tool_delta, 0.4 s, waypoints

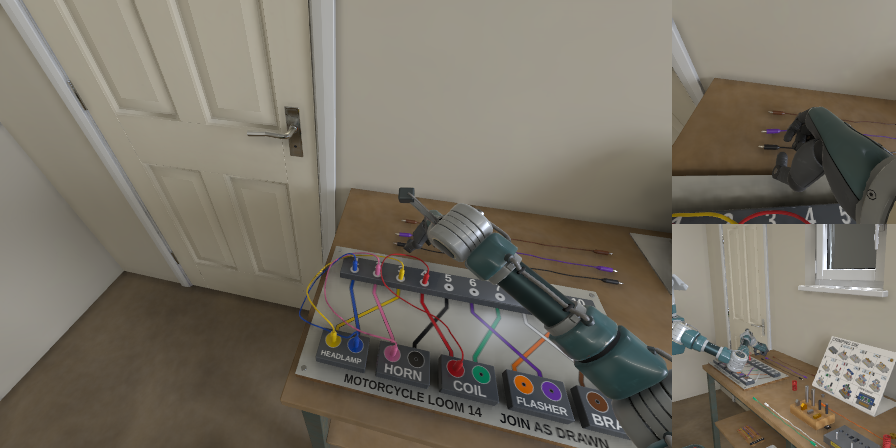R 174 498 462, -34 91 23, 55 -1 83, 8, tips 17 30 107, 18 64 108, 6 43 74, -10 40 66, -22 39 60. Base. Camera 1391, 0 69 72, 100 0 0

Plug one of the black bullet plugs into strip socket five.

R498514553498501503501t500499500i500500500m500500500r500500499l500500500 B500500500
